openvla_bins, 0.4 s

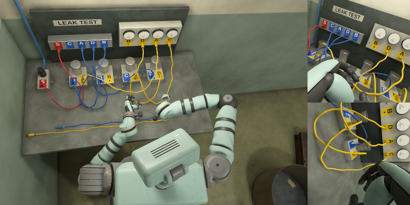R 91 1 1313, 41 25 88, -25 -89 37, 14, tips 14 21 91, 14 58 92, 5 36 62. L -89 -17 1277, 56 -41 72, 73 66 -19, 14, tips 14 -21 90, 14 -59 91, 5 -37 63. Base. Camera 1340, 14 -41 -90

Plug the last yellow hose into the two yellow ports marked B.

128 129 127 128 128 128 45 128 128 128 128 128 128 128 128 128 127 129 127 128 128 128 45 128 128 128 128 128 128 128 128 128 107 103 116
